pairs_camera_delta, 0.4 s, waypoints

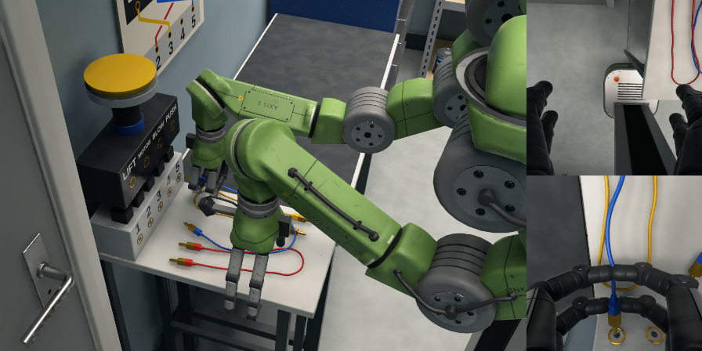R -116 26 1305, -6 73 68, -31 63 -71, 0, tips 18 -6 129, 18 4 129, -18 11 129, -18 -12 128. L -11 152 941, -3 74 67, 30 -64 71, 126, tips 18 74 147, 18 -74 147, -18 -74 147, -18 74 147. Base. Camera 932, 3 -74 -67

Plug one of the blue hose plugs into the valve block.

R: position x=-7 y=+3 z=+4 rotation rx=-0.5 ry=+0.7 rz=-0.7 thumb thumb_x=+0 thumb_y=+19 thumb_z=-15 index index_x=+0 index_y=-28 index_z=-24 middle middle_x=+0 middle_y=-28 middle_z=-22 ring ring_x=+0 ring_y=+27 ring_z=-20 | L: position x=+0 y=+0 z=+0 | base forward=+0 left=+0 turn_left=+0.0
